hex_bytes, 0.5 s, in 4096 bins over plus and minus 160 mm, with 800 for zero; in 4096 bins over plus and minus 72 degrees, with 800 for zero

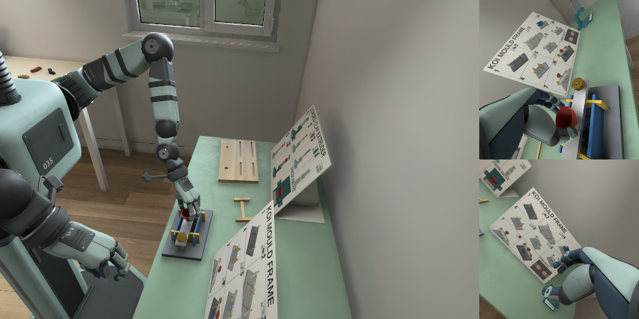R -205 463 284, 1 100 0, 99 -1 -11, 34, tips 12 16 104, 20 63 105, 5 63 105, -8 34 55. L -125 690 629, 2 100 -3, -71 3 71, 38, tips 14 -14 104, 18 -65 106, 3 -64 106, -9 -34 55. Base. Camera 792, 3 60 80, 100 -6 0

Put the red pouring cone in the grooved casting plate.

8008008008008008009238008008008008008008008008008008008007FF7FF82780080080088F80A8267FD8008008007FD7F47FD800800800800800800
